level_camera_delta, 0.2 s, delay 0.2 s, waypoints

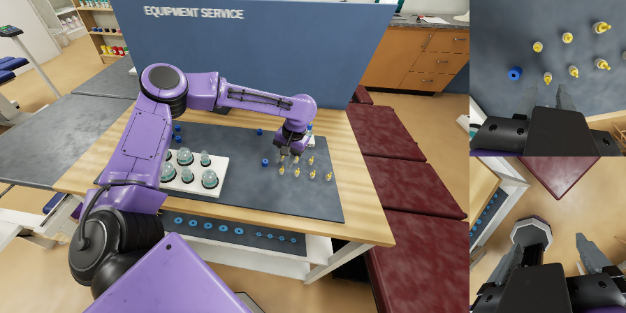R 456 358 -10, 0 100 0, 71 0 -71, 94. L 173 494 428, 0 100 0, 80 0 -60, 34. Base. Head 41 48. Camera 570, 0 74 67, 100 0 0

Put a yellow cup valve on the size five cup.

R501500500 L500535500 B500500500 E498500
